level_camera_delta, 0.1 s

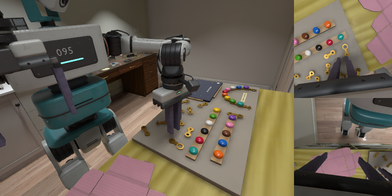R -260 168 250, 0 100 0, 72 0 69, 128. L 61 339 391, 0 100 0, -82 0 -58, 21. Base. Camera 1221, -5 47 88, 99 10 0

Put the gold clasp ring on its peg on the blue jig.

R500500500 L498500480500494500500 B500500500
